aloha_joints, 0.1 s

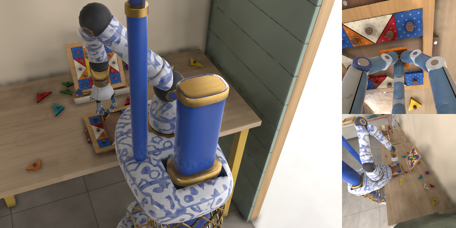R joints -80 37 -49 137 61 32 20, 305 185 72, -1 0 -100, 77 -64 -1, 8, tips 0 -11 146, 11 6 146, -11 6 146. Torso joints 577. Base. Camera -854 416 1107, 68 -31 -67, -39 -92 4
[-1.404, 0.651, -0.860, 2.397, 1.073, 0.561, 0.349, 0.05, 0.000, -0.011, 0.146, 0.011, 0.006, 0.146, -0.011, 0.006, 0.146, 0.577, 0.000, 0.000, 0.000]

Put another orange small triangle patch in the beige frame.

[-1.403, 0.651, -0.860, 2.396, 1.073, 0.561, 0.348, 0.00, 0.000, -0.001, 0.141, -0.002, 0.000, 0.139, 0.001, -0.002, 0.138, 0.577, -0.004, -0.027, 0.000]
